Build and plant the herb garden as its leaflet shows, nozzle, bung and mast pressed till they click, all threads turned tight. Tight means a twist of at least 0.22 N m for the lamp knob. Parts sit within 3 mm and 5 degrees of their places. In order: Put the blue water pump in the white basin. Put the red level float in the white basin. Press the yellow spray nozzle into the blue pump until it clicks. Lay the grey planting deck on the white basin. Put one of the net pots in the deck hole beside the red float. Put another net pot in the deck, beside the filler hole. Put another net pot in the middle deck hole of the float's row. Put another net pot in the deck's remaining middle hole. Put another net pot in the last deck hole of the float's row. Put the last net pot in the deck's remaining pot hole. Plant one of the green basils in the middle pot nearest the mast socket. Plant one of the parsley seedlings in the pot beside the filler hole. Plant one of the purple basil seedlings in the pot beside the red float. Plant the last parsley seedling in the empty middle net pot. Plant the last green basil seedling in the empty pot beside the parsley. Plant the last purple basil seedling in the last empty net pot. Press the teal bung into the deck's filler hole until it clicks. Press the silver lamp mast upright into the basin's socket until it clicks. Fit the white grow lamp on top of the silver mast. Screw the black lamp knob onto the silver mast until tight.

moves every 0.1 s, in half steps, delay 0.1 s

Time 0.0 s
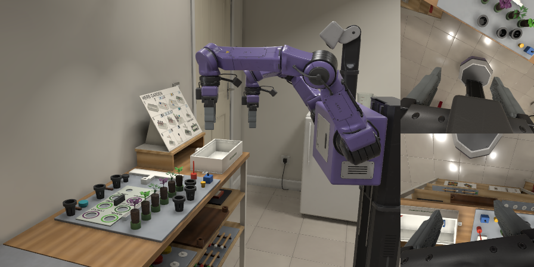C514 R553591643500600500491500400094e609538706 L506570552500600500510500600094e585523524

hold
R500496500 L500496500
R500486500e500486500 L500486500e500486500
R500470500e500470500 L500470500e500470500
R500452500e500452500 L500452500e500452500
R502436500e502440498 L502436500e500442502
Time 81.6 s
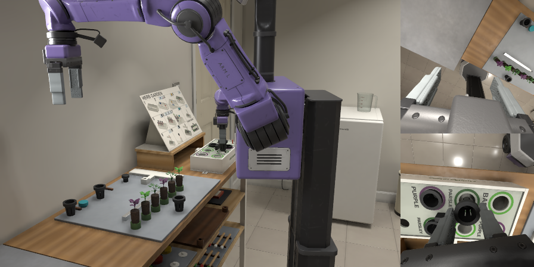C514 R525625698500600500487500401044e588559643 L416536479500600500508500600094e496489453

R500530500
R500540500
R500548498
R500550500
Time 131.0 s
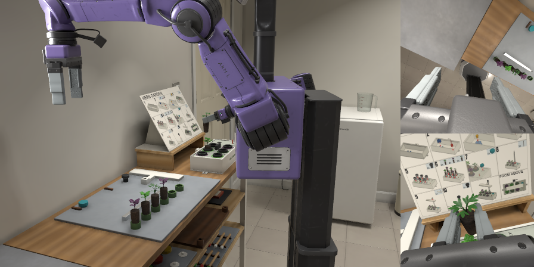C514 R507599716420538547551501586028e601548631 L416537479500600500508500600094e496489453

R535608553
R516602525
R503570508
hold
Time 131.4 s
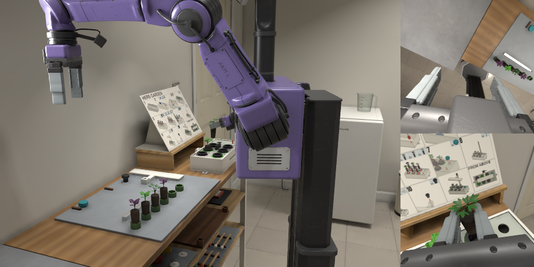C514 R513614725426537556560501580028e599561632 L416536480500600500508500600094e496489453

R498516498
hold
hold
hold
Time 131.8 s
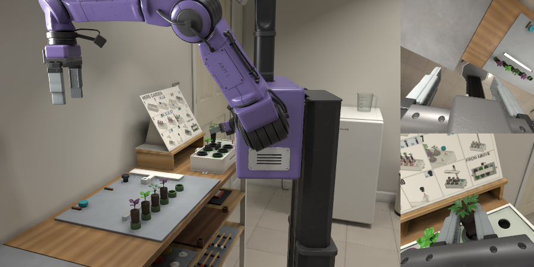C514 R513617725426538556561501580028e599562632 L416537479500600500508500600094e496489453

R500510500500500498500
R500520500
R500536500500502496500
R500548500
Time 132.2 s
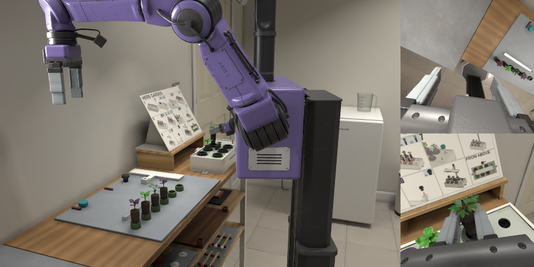C514 R513619725426538556561500580028e598564632 L416536479500600500508500600094e496489453

R500556500
R500558500
R500552500
R500542498
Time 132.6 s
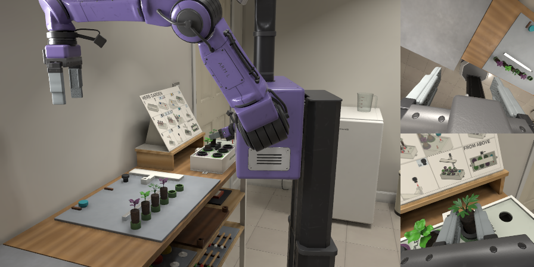C514 R513627725427539556561500579028e596570632 L416536480500600500508500600094e496489453

R502528498
hold
hold
R500502500
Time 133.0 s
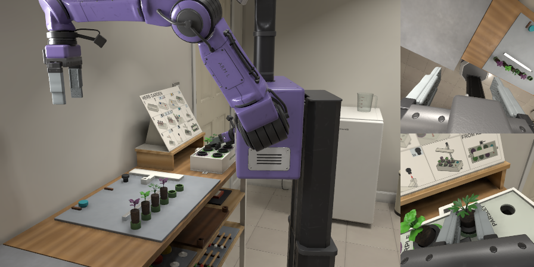C514 R513631725427539556561500579028e596572632 L416536480500600500508500600094e496489453

hold
hold
R500502500500500500510
R500502500500500500505
hold
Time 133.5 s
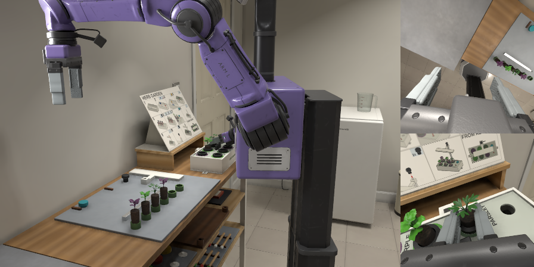C514 R513631725427539556561500579036e596573632 L416537479500600500508500600094e496489453

hold
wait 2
R519488486e518494480
R540478472e533480469
R555470461e545454464
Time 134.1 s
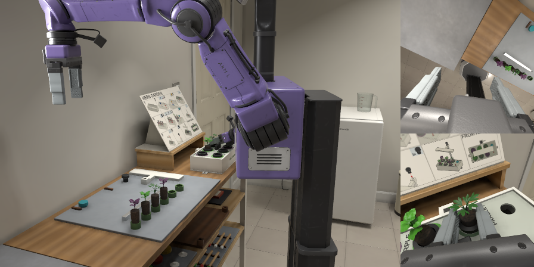C514 R513631725427539556561500579033e596573631 L416536479500600500508500600094e496489453

R558468454500498500500e542428474
R552464455e531406489
R535440465e524386494
R511412471500496500500e512372501 Le500496498
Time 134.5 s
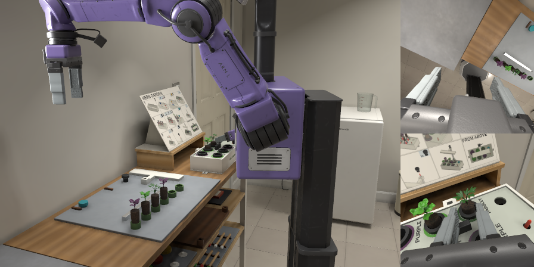C514 R522626718427539556561500580033e603560627 L416536479500600500508500600094e496489454

R472406452500486502500e500376504
R432420420500474502500e493398507
R403454386500460502500e483422514
R391484365500450500511
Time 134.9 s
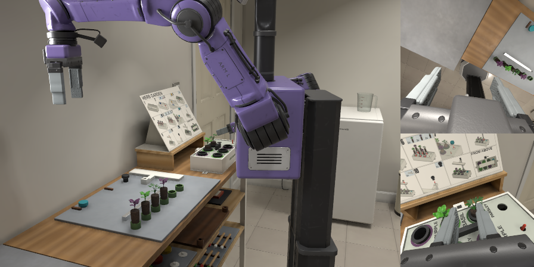C514 R520614712424539552557500582033e604546627 L416537480500600500508500600094e496489453

R390508353500440500500
R393520345498434500500
R399524339498428502500
R406526332498426502500
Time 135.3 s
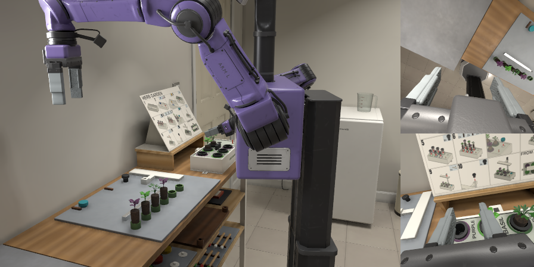C514 R504613692413539530533499595044e600538630 L416537479500600500508500600094e496489453

R412526327498424502500
R418526325498424500500
R426524324498424500500
R431524322500424500500
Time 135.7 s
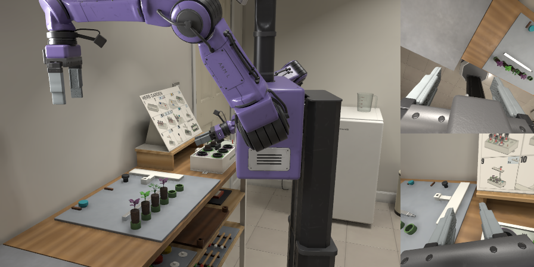C514 R490616667408538496495500600044e592536638 L416536479500600500508500600094e496489453

R437524321500428500500
R441522321500430500500
R447522322498434500500
R451520322498438500500
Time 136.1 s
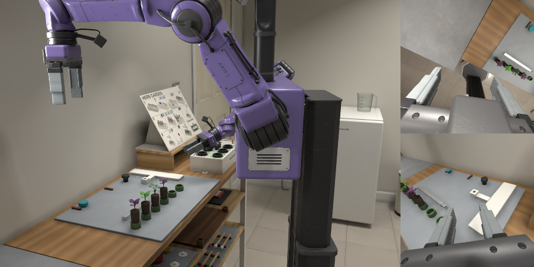C514 R479620637417539459455500589044e578538649 L416536480500600500508500600094e496489453

R456522323498444500500
R460522325500450500500
R464530329500456500500
R467536336500462500500
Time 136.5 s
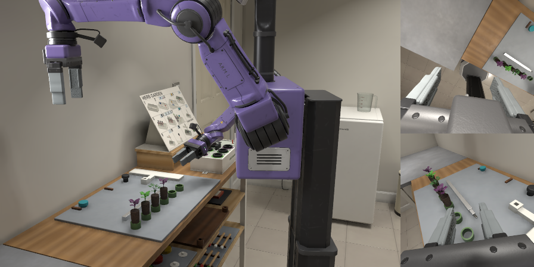C514 R472624611433538436431500573044e565544655 L416536480500600500508500600094e496489453

R474544366500472500500
R483550403500482500500
R491542445
hold
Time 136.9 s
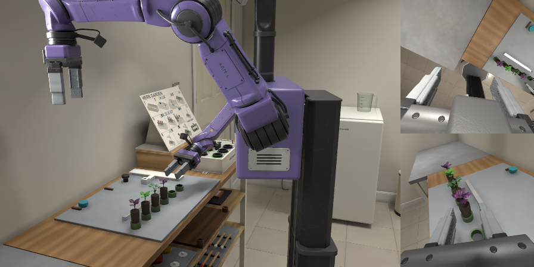C514 R467630591443538427421500562044e552552658 L416537479500600500508500600094e496489453

hold
hold
hold
hold
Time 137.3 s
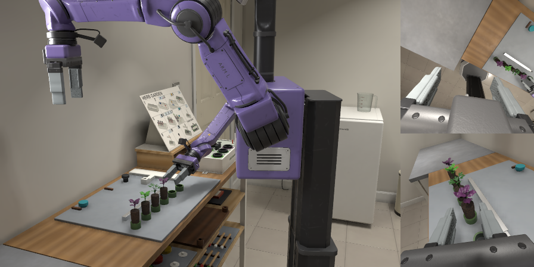C514 R467633589444538427421500561044e550553659 L416536479500600500508500600094e496489453

R495504492
R488508483
R477516468
R468522457
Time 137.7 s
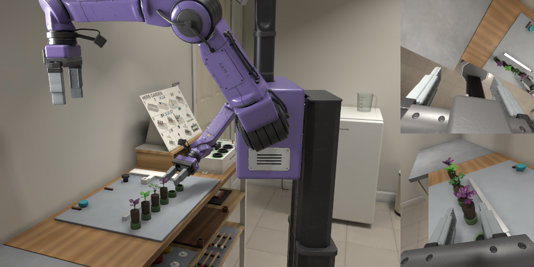C514 R466634587444538426421500561044e548554659 L416536479500600500508500600094e496489453

R466522455
R470518463
R482512476
hold
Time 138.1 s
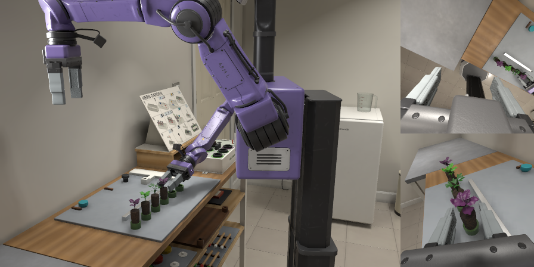C514 R461637581444538426421500561044e540558659 L416537479500600500508500600094e496489453

hold
R500500498500500500481
hold
hold
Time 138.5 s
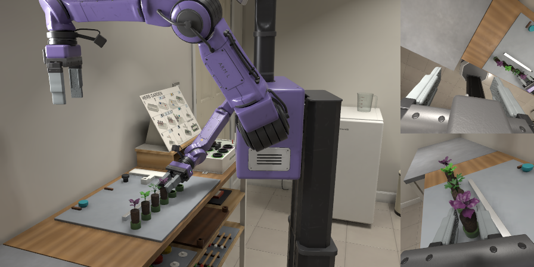C514 R461637580444538426421500561028e540559658 L416536479500600500508500600094e496489453

hold
hold
R500500500500500500495
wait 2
R500476500
R503452508
R518432541500504500500
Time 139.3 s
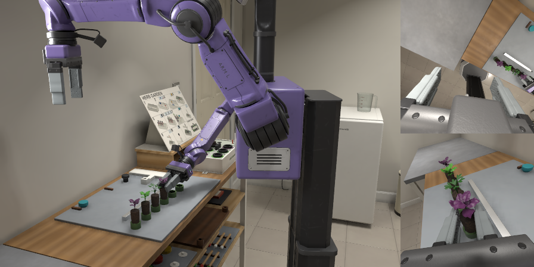C514 R461635580444538426421500561028e541558659 L416537480500600500508500600094e496489453

R534428583500510500500e608442496 Le500500498
R552442624500516500500
R564456649500520500500
R571470662500524500500
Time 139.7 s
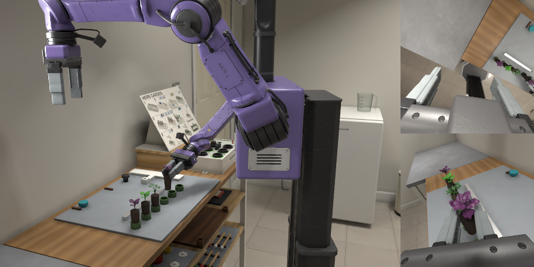C514 R467625595439538430425500566028e558549657 L416536479500600500508500600094e496489453

R572476668500526500500
R572480668500530500500
R574480668498534500500
R576482670498538500500e576458455
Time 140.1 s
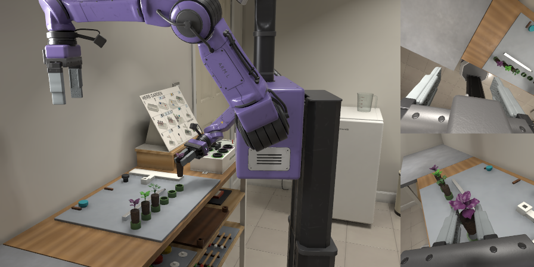C514 R477622620430538440435501576028e574540651 L416537479500600500508500600094e496489453

R578480672500540502500e566464456
R580480669500542502500
R582480669500542500500
R582480669500544500500
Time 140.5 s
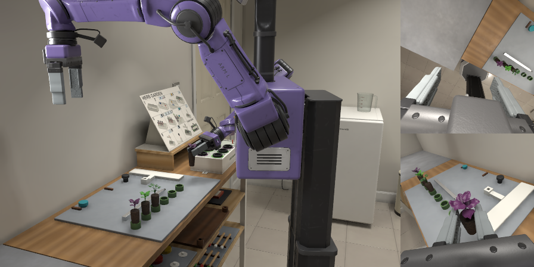C514 R489619645419538456453501588028e584535645 L416536479500600500508500600094e496489453

R584480669500546500500
R586480667500546500500
R588478667500546500500
R591478664500546500500
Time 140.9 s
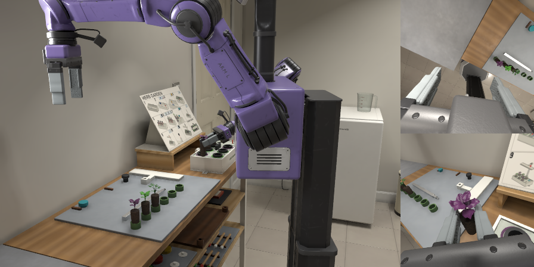C514 R502616670411538476474501597028e589534640 L416536479500600500508500600094e496489453

R593478664500544500500
R595478662502544500500
R599480660502540500500
R599486658502538500500
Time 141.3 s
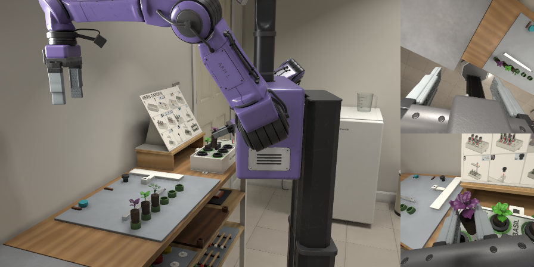C514 R516613694408538496496501600028e592536639 L416536479500600500508500600094e496489453

R596498648500532500500
R577520617500526500500
R554536583
R530536545
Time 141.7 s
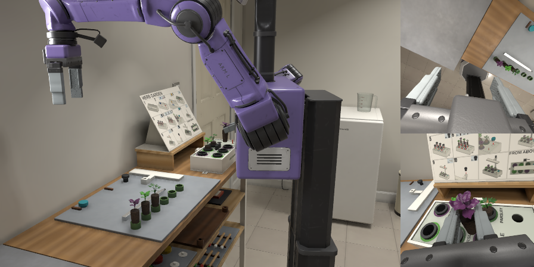C514 R530614714408538509511501599028e590543642 L416536480500600500508500600094e496489453

hold
hold
R500502502
hold
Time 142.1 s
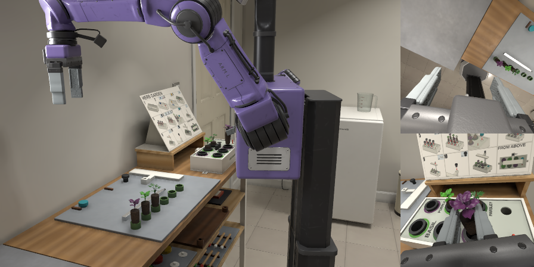C514 R531617717408538511512501599028e588546643 L416536479500600500508500600094e496489453

hold
R500510500500502498500
R500522500500502496500
R498536500
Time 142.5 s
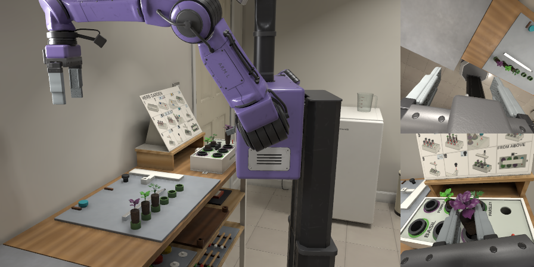C514 R531618717409539512513501599028e588546643 L416536480500600500508500600094e496489453

R498548500
R498556500
R500560500
R500552500
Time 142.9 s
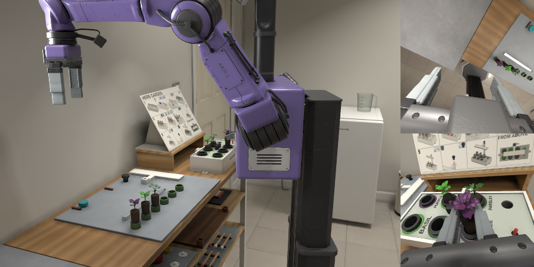C514 R531625717409539512513501599028e586551645 L416536479500600500508500600094e496489453

R500542500
hold
hold
hold
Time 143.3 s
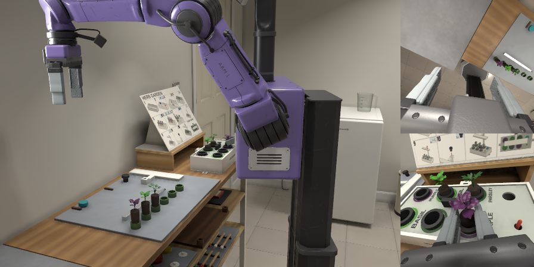C514 R531631717409540512513501599028e585555646 L416536480500600500508500600094e496489453

R500502500
hold
hold
R500500500500500500510
R500500498500500500505
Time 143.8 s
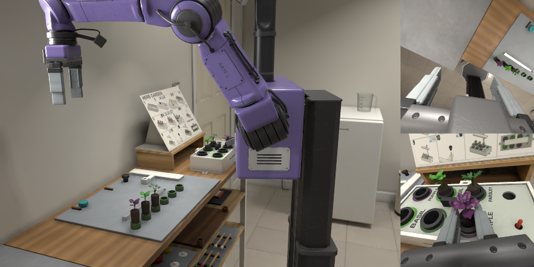C514 R531631717409540512513501599038e585555646 L416536480500600500508500600094e496489453

hold
hold
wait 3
R526488498
R552478493
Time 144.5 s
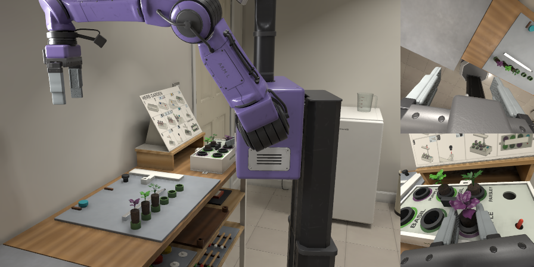C514 R531631717409540512513501599033e585555646 L416536479500600500508500600094e496489453

R579466491
R585454488
R559428485500498500500
R516406478500494500500
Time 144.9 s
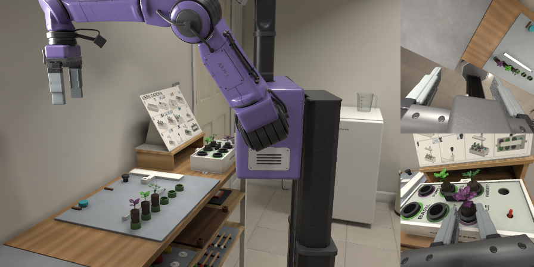C514 R542626715409540512513501599033e590551642 L416536480500600500508500600094e496489453

R454410456500488500500
R405430432500478502500
R373464409500470502500e489434495
R362490394500464502500
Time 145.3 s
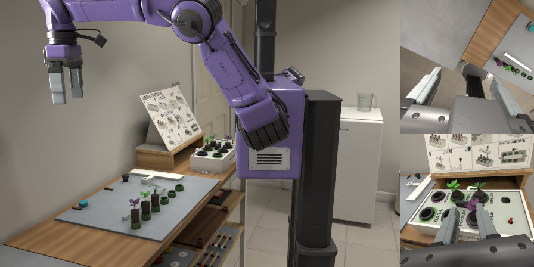C514 R536614709409540507507501600033e592539640 L416536479500600500508500600094e496489453

R361510382500458502500
R366518374500456502511
R371520365500452502500
R379518361500450502500
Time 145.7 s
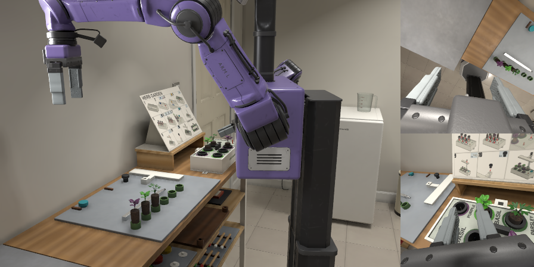C514 R515615692409540488487500599044e588535642 L416536480500600500508500600094e496489453

R384520354500448502500
R392520349500448502500
R398520347500448502500
R403518344500448500500
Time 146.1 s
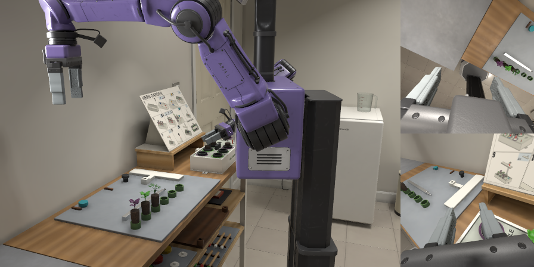C514 R498618671415539465461500592044e582536646 L416537479500600500508500600094e496489453

R409518340498448500500
R415518337498448500500
R421518335498450500500
R426516334500452500500
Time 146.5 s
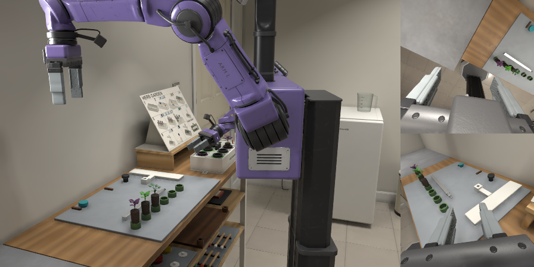C514 R485620650425538446441500581044e576538650 L416536479500600500508500600094e496489453

R430516334500456502500
R436516331500458502500
R440516331500462500500
R442514331500464500500
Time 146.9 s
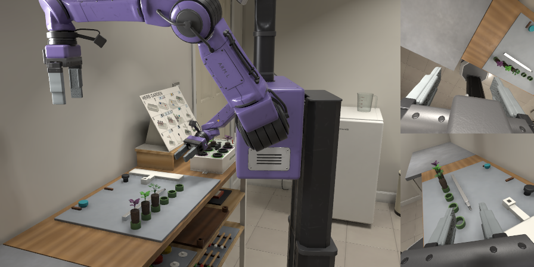C514 R473623622442538428422500562044e563545656 L416536479500600500508500600094e496489453

R446516330500466500500
R450516330500470500500
R454522329500474500500
R459528337500478500500
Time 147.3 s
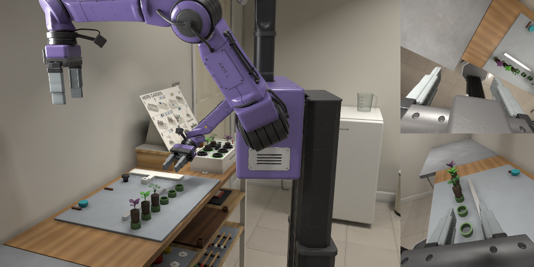C514 R464626596456538418412500547044e549552659 L416536479500600500508500600094e496489453

R467534364500482500500
R477538400
R487532441502494500500
hold
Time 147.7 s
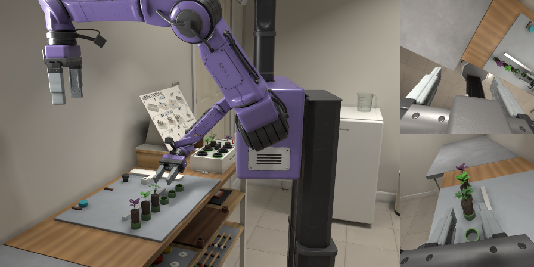C514 R459630577464537415408500539044e537559658 L416537479500600500508500600094e496489453

hold
hold
hold
hold
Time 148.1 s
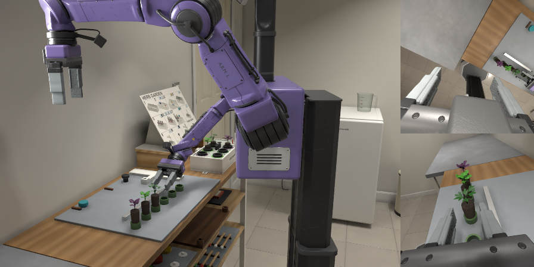C514 R459633574464538415408500538044e534561658 L416536480500600500508500600094e496489453

R495504490e498510498
R492508481
R485516463
R479522452
